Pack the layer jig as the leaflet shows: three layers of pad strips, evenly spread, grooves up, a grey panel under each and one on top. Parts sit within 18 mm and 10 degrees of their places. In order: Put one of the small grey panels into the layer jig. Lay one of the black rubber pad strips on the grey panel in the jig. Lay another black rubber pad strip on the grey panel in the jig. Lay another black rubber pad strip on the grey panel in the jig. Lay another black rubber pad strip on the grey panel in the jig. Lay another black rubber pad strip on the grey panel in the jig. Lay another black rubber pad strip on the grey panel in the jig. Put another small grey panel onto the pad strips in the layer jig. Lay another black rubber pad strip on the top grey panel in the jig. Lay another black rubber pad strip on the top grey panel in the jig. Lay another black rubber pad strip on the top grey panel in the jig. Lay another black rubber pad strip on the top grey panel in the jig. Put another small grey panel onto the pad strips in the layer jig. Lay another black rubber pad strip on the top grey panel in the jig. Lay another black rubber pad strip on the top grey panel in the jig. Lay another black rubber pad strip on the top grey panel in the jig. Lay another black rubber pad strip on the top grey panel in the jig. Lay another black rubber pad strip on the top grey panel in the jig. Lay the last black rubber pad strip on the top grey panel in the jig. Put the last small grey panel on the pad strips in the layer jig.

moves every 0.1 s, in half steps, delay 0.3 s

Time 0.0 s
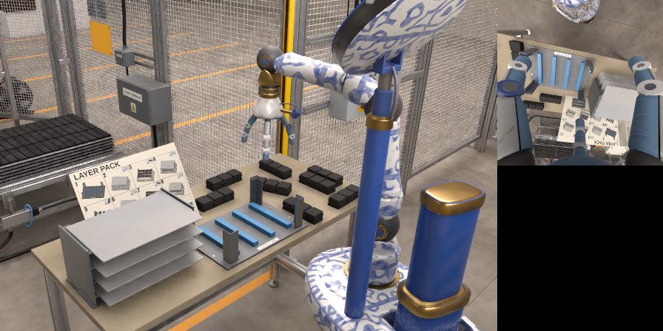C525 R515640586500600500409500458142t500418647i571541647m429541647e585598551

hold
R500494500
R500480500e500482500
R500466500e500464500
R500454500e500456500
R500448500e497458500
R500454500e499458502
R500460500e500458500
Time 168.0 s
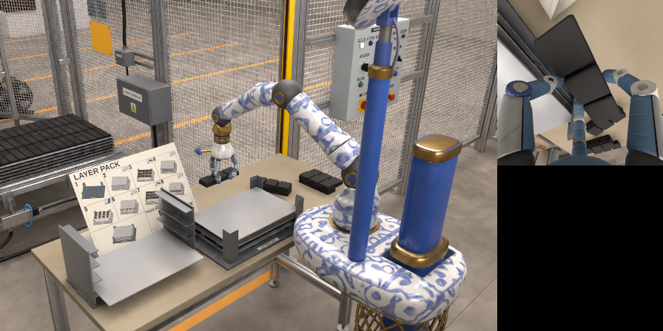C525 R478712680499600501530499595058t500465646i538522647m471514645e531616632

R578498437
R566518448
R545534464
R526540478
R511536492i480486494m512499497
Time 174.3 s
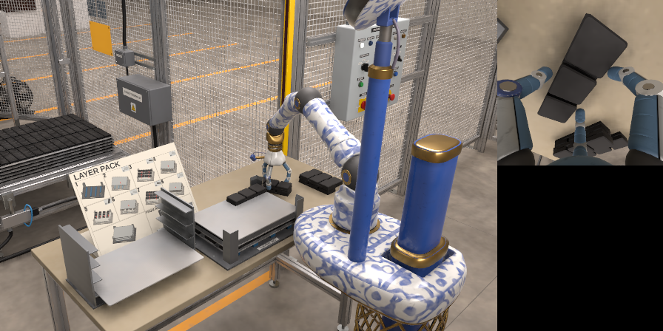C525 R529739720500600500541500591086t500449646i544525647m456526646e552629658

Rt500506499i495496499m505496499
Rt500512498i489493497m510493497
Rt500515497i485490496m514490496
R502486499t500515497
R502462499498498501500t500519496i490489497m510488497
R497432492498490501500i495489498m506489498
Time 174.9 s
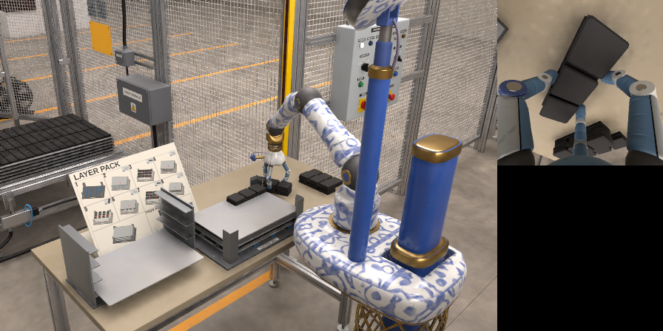C525 R529739720500600500541500591067t500456647i535521646m465521646e552629658

R494406482500476500500t500517496i497488498m504489498
R490398463500464500500
R485406444500458500500i497487497m503488497
R478424424500456500500
R471442404499452498500m502488498
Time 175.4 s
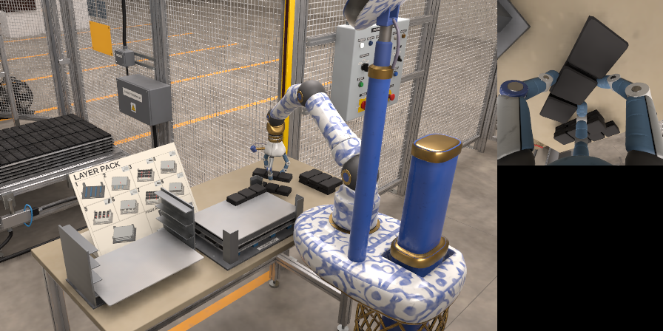C525 R529725718500600500532500595057t500457647i527519645m473519645e554620653

R468458391499450498500i498488498m501488499
R467472382497448500500
R465484376497446500500
R465492376499448498500i500488498m501488498
R466498378499450498500
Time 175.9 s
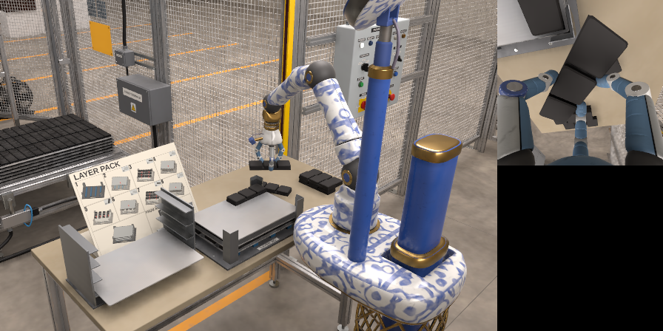C525 R523706696499600501490498599056t500457647i527518645m472518645e558600636

R465506381497454500500
R470520397497460500500
R478534421497468500500
R487540450497480500500
R493536478
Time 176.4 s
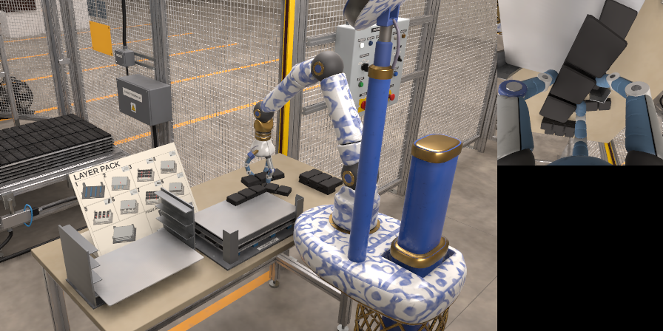C525 R513705663499600501445499584057t500456647i528517645m472517645e560590620

R497524492498498501500
R500510497
R502502499500500500500
hold
hold
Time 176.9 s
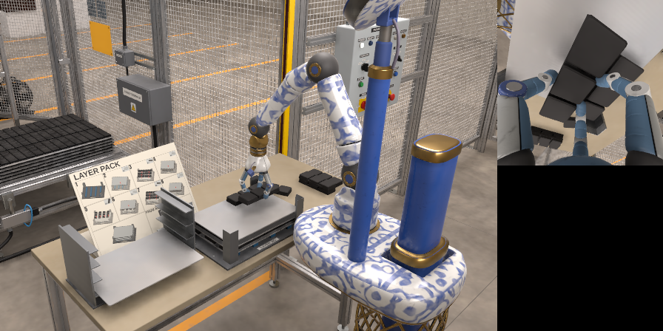C525 R510714651500600500432500573057t500456647i528517645m473517645e556592620

R508508511
R514518519499500498500
R512528516
R505534506
R503530500
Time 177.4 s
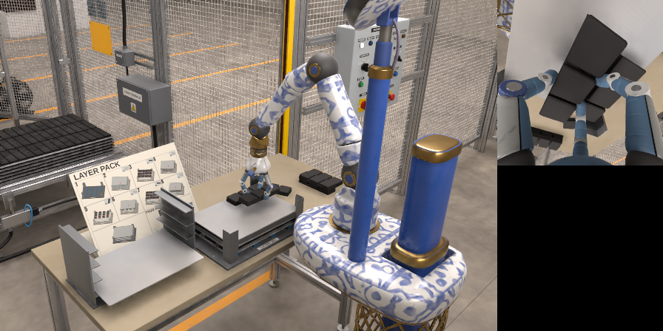C525 R511715652500600500432500573057t500456647i528517645m473517645e556592620

R502524499
hold
R500502500
hold
hold
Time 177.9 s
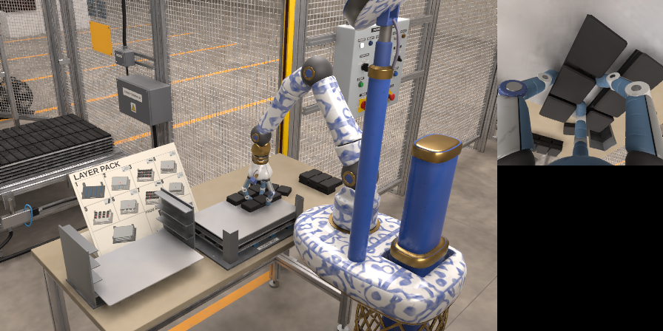C525 R512723654500600500432501573057t500456647i528517645m473517645e552596625

Rt500509498i499496499m501496499
R500498500t500501500i499500500m501500500
R500496500t500499500i501500500m499500500
R500494500t500499500i502500500m498500500
R500494500t500499500i503500500m497500500
R500490500t500499500i503500500m496500500
R501480502t500496500i511504501m488504501
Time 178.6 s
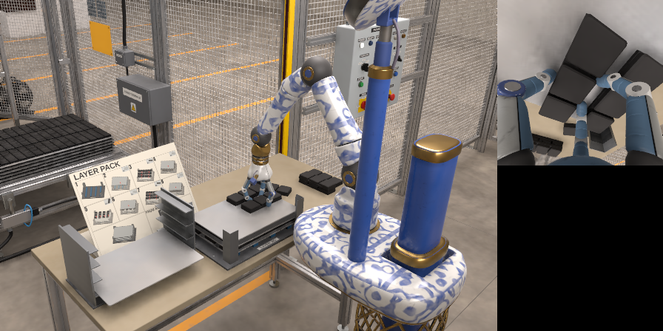C525 R512723654500600500432500573060t500453647i528519645m473519645e552596625

R502466506t500496500i513505501m486505501
R505454524500502500500i509504501m490504501
R512450546500504500500t500501500m497502500
R518456574500504500500t500503500
R522468596500504500500t500505500m501500500
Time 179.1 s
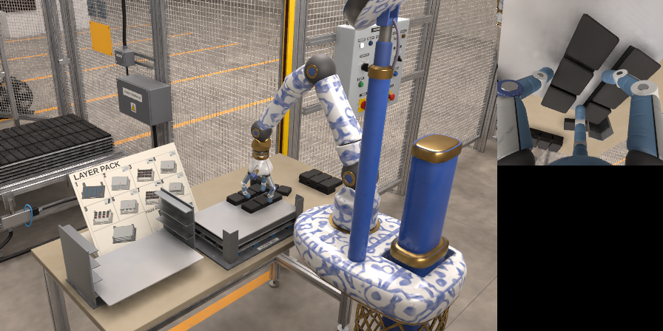C525 R513717655500600500432500573079t500448647i539523646m460523646e555594623

R526482611500506500500
R527492615500506500500
R527500615500506500500
R527510612502506499500e506544565
R527524605503506500500
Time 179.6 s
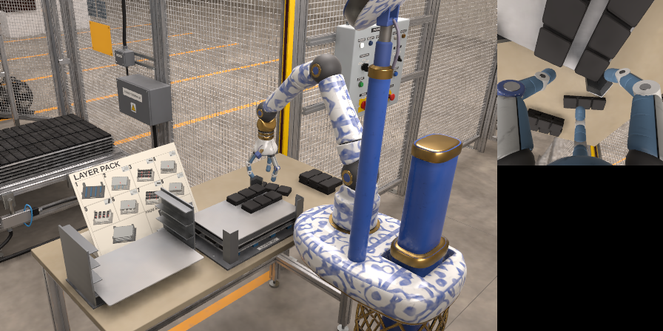C525 R518708679500600499436500576079t500452647i541524647m459524646e560595629

R522538596503506500500
R519554578503506500500
R513566560503504500500
R508568537
R503564518503502500500
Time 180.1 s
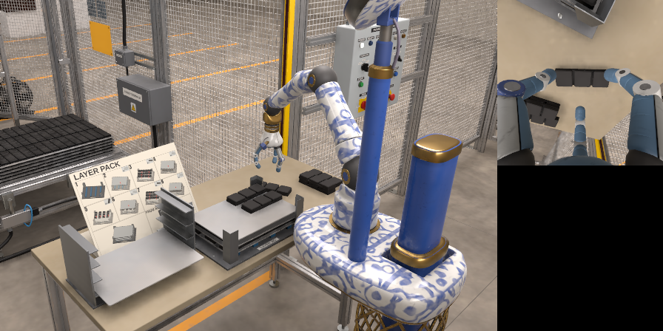C525 R525714708500600499440501580078t500453647i541524647m459524646e561608647

R500550507
R500536503
R500518500
hold
hold
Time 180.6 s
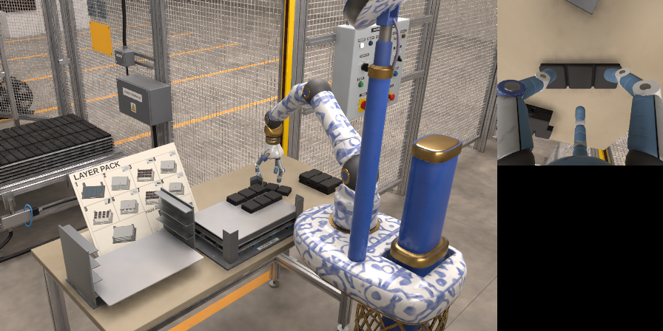C525 R527730715500600500442500581078t500453647i541524647m459524646e559621656

R500518497t500497500i502501500m497501500
R501536494t500493500i506503500m494503500
R500544497
R502542499
R500534500
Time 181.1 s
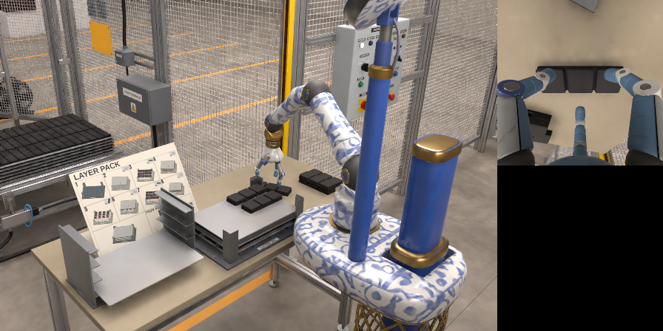C525 R527734715500600500442500581081t500451647i542524647m458524647e558623657

R499524498
R499514498
hold
hold
hold
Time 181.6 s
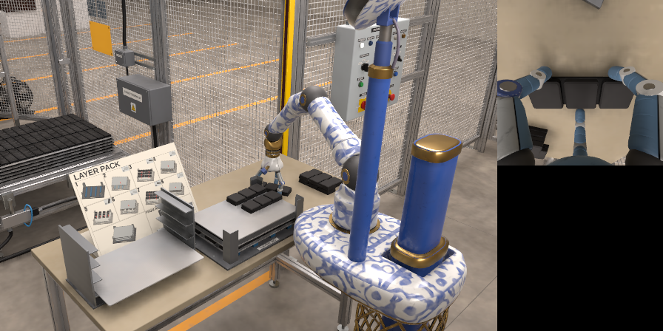C525 R527743714500600500442500581091t500446647i547527647m454527646e557629660

hold
Rt500503500i498499500m503499500
Rt500508500i493496500m507496500
Rt500512500i490494500m511494500
Rt500512500i490494500m510494500
Rt500512500i489494500m510494500
Rt500502499i497499499m503498499
Rt500505498i492497498m511493497
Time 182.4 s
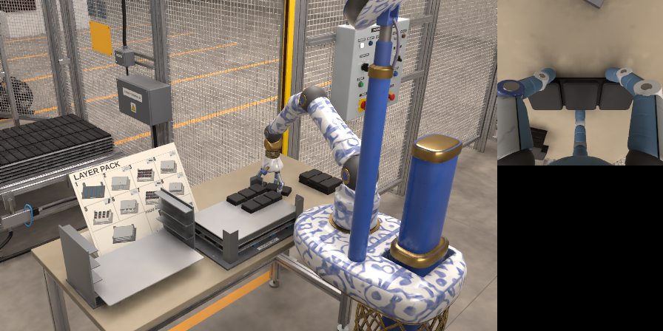C525 R527743715500600500442500581078t500453647i541523647m460523647e557629660

Rt500510497i487494496m518489495
R502496499t500512497i485494496m519488495
R502476499t500514497i483494496m521487494
R500452500t500511498i485497497m522487494
R496428495500490500500i487500498m520488495
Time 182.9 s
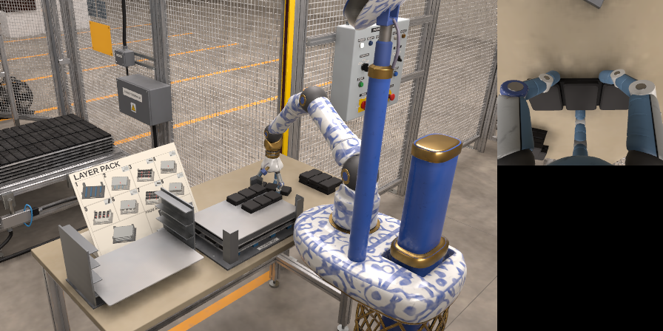C525 R527744715500600500442500581066t500459646i535518646m463522646e557629660

R492410489499480498500i488502498m519487495
R486404478499476498500
R478410467498474501500
R469422456498472501500
R462434443499470498500i488502498m520486495
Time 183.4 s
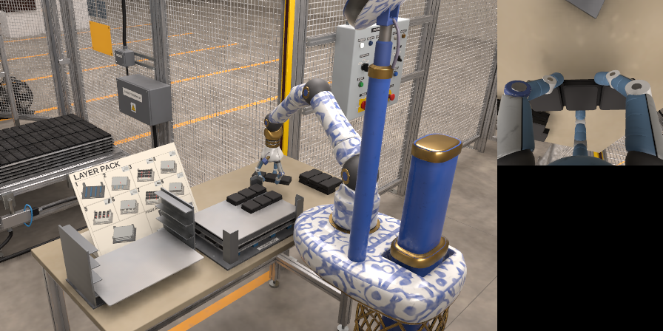C525 R526729713500600500436500577059t500464646i530515645m462522646e559620655

R450448427499468498500
R442460413499464498500i489495497m521488495
R437474407499462498500
R435484404498462501500
R435490404498464501500
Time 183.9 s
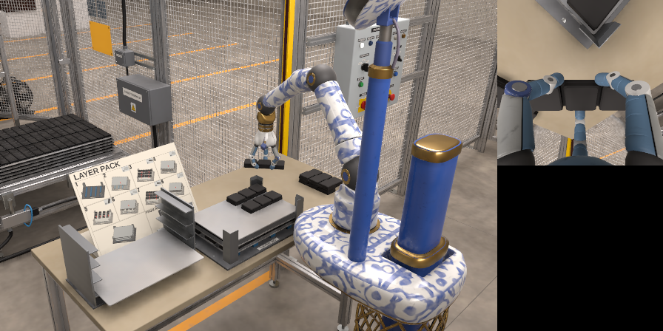C525 R516709700500600500417499556059t500465646i529516646m461522647e559605643

R437492402499462498500i487498496m519487494
R434494402499462498500
R434494402498464501500
R437496402498464501500i488500497
R437498402498466501500
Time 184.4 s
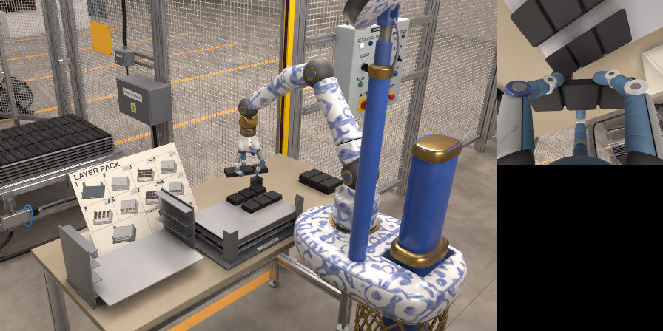C525 R499704673500600500403500524058t500465646i530513645m463523647e555599632

R439508408498470501500
R445518416500472500500
R456528435500478500500
R468536454498484501500
R485536476498492501500e480520510
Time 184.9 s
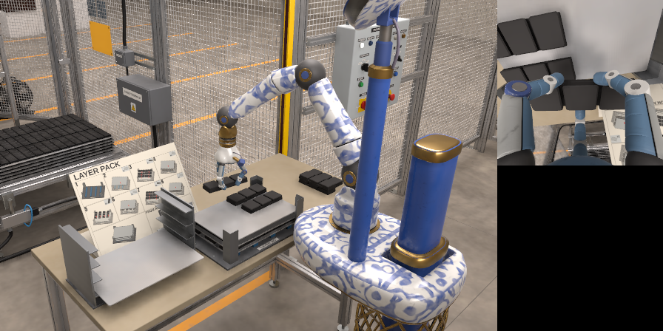C525 R482704647500600500400500491058t500465646i530513645m462522647e547598625

R496528491t500509497i488501497m519486494
R502516499
hold
hold
hold
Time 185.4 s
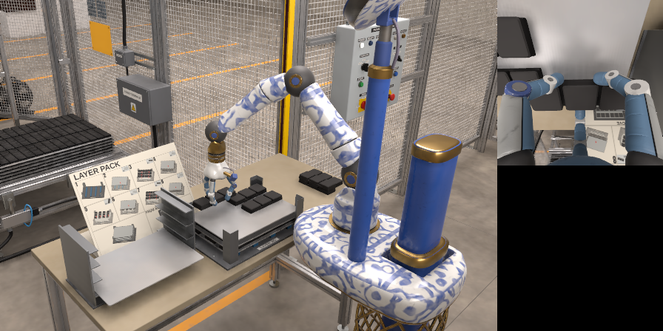C525 R474713636500600500402500478058t500465646i529513645m462522647e539603624

hold
hold
R492510493500498500500
R488522487500496500500
R490530490
R496532495
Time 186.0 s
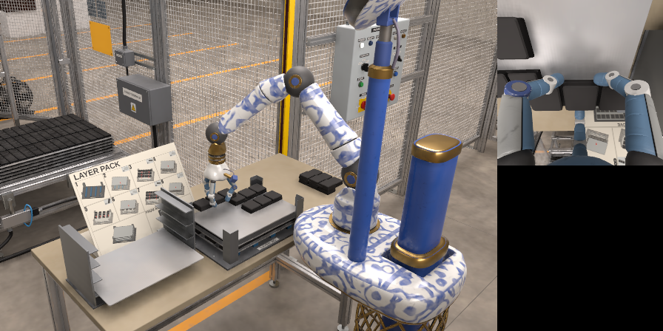C525 R474714636500600500402500478058t500465645i529514645m461521647e539603625

R499528498
R500522500501500502500
R502512499
hold
hold
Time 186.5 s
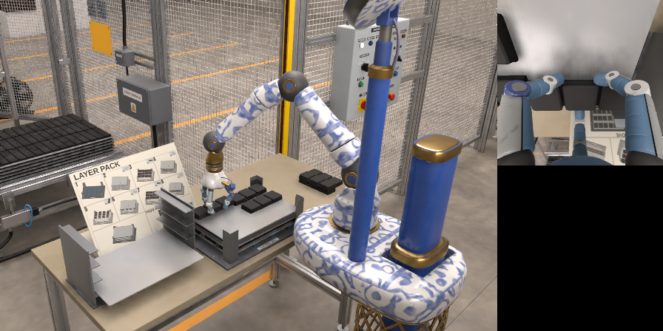C525 R472722634500600500403500477058t500465645i529514645m461521647e535608625

Rt500506498i492499498m516490496
R500498500t500502499i497500499m505497499
R500496500t500499500i501500500m499500500
R500494500t500499500i501501500m499500500
R500494500t500498500i502502500m499500500
R500490500t500498500i502502500
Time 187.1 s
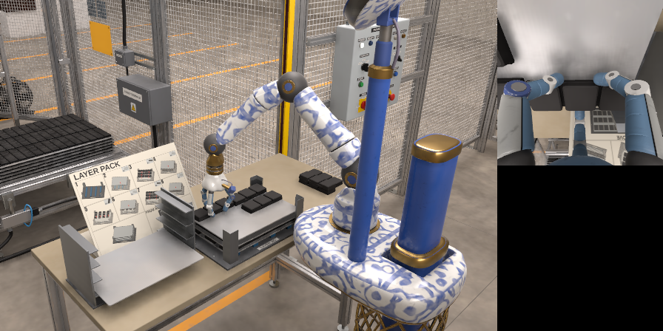C525 R472723634499600500403500477059t500464645i529514645m461522647e534608625

R501478502t500493501i507505501m497502500
R505466506499498498500t500490501i510509501m496503500
R519454518499496498500t500492501
R537450532500496500500i504505501m500501500
R560456553500492500500t500499500m503499500
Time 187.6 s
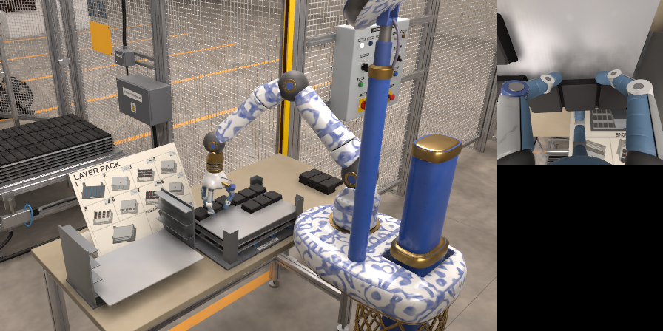C525 R472720634500600500403500477068t500460646i533516645m457524647e535607625

R577468570499490498500m504498500
R586480578499490498500m504498500
R589490578502488499500
R589496578502488499500
R590498580499488498500
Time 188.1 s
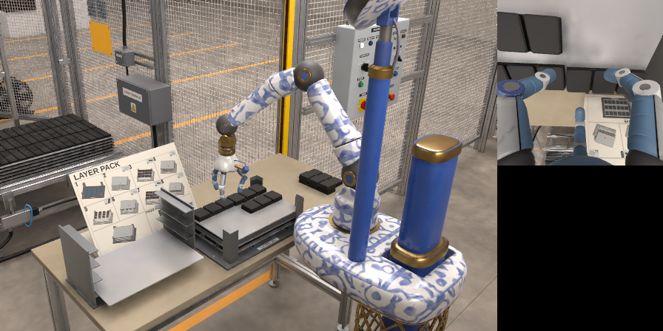C525 R485709645500600500404500471080t500453646i541524647m457525647e548599627

R590498580499488498500
R590500580502486499500
R589500578502486499500
R590500580502488499500
R590500580502488499500
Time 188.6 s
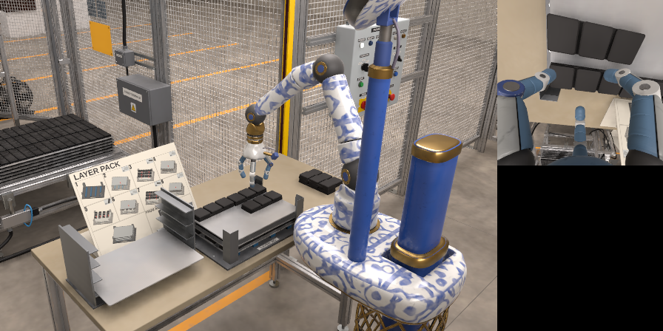C525 R510707667500600499408499460079t500453646i541524647m459524647e564595632

R589500578502486499500
R589500578500486500500
R590500580500488500500
R590500580502488499500
R589502578502488499500
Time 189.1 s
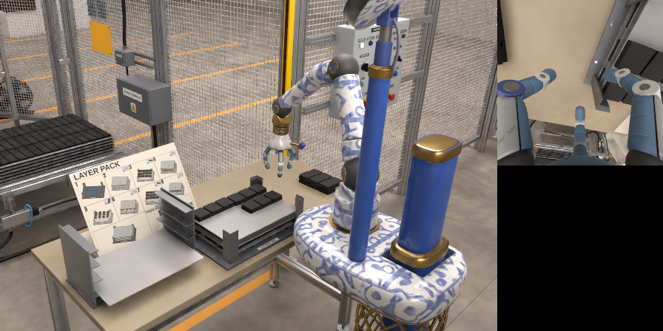C525 R534707689500600500415500448079t500453646i541524647m459524647e577597639

R589510578502488499500e546536538
R588520577502490499500
R579536568502490499500
R565548556502492499500
R544556539502494499500
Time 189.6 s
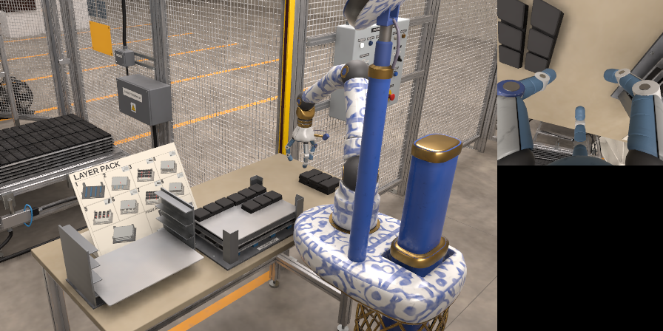C525 R559708711500600499422499438079t500453646i540524647m459524647e589604648

R525560524502494499500
R510550510
R501534502
R499516498
hold
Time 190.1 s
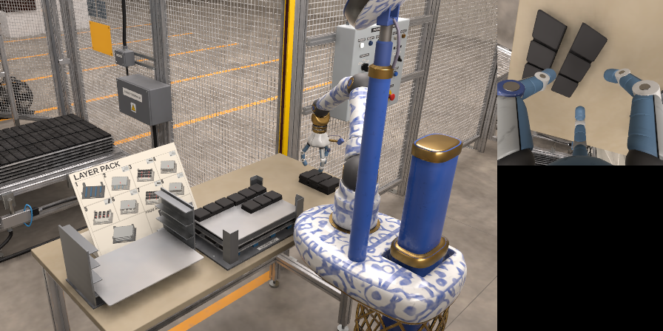C525 R575721724500600499427499432079t500453646i540524647m459524647e596618658

R500500500
R500500500
R499502498t500497500i503501500m498501500
R495516496501500502500t500493500i506503500m494503500
R494534495t500494500
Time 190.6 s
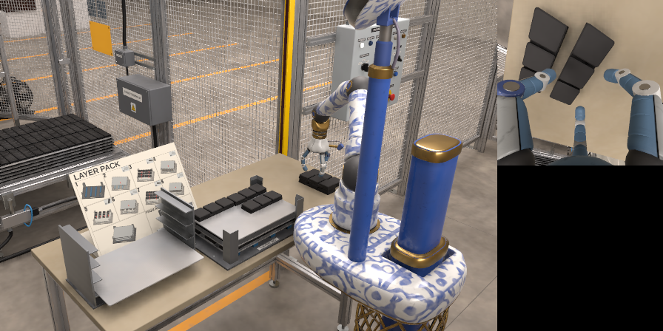C525 R575726725500600500427500432079t500453646i540524647m459524647e596620660

R495544496
R499544498
R500536500
R500526500
hold
